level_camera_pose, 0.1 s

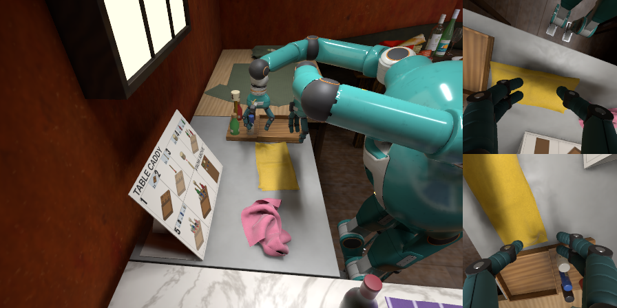R 86 576 931, 1 100 -1, -95 1 30, 51, tips 0 -35 145, 12 33 147, -12 33 146. L 226 557 836, 1 100 0, 16 0 -99, 51, tips 0 35 146, 12 -34 147, -12 -34 147. Base. Camera 711, -2 61 79, 100 4 0
R521644483501600499405501530051t500500500i500500500m500500500 L557639459501600500516500401051t500500500i500500500m500500500 B500500500

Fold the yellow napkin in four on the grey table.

R521643481501600499411501546052
